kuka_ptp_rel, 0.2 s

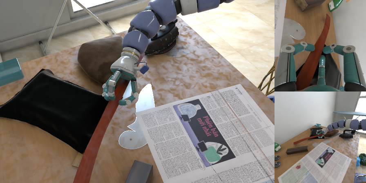R joints 44 5 -23 14 17 -20 -24, 872 -51 102, 67 57 -47, 74 -50 44, 27, tips 0 -25 135, 14 8 131, -16 16 134. Torso joints 739. Camera 1045 561 795, -27 -64 -72, -90 43 -5

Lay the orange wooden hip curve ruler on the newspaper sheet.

PTP_REL {A1 -1.37, A2 -0.48, A3 -0.62, A4 1.32, A5 -2.08, A6 -0.99, A7 1.57}
GRIP(12.5)
